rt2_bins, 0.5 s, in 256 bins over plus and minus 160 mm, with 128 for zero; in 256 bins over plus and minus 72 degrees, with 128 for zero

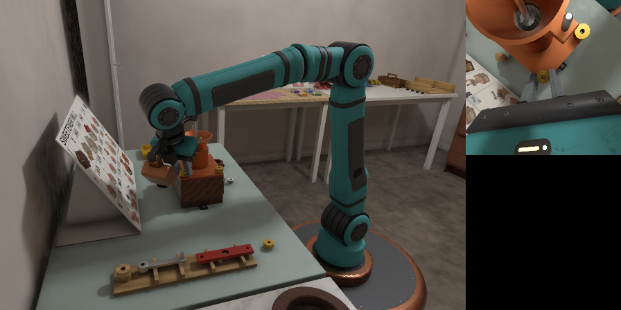R 666 -95 116, -32 -28 -91, -65 76 0, 24. Base. Camera 957 651 506, -47 -79 -39, -87 50 4

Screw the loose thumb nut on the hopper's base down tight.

0 129 129 130 128 128 128 175 128 128 128
